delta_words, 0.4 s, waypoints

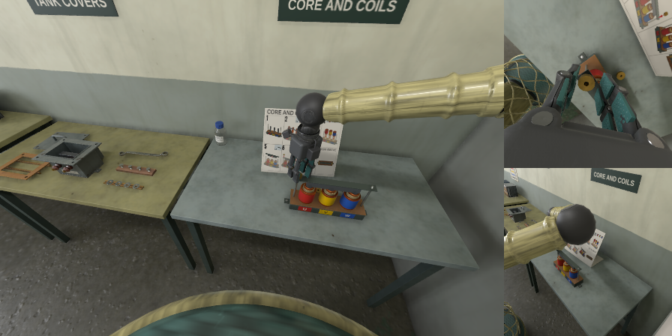R 163 477 486, 2 100 1, 89 -2 46, 38. Base. Camera 642, 0 68 73, 100 0 0

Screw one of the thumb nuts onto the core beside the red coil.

R right 1 away 1 ccw 21 close 1 B500500500
